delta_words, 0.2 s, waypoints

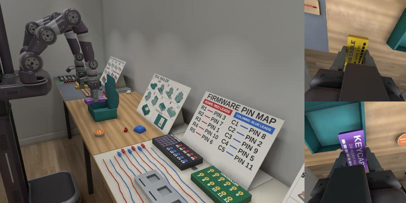R -361 452 1305, 0 100 0, 49 0 -87, 55. L -532 451 1598, 0 100 0, 49 0 -87, 47. Base. Camera 1396, 0 34 94, 100 -1 0

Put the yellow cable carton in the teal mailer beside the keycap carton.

R right 23 down 20 away 25 cw 1 close 4 L right 0 close 4 B500500500
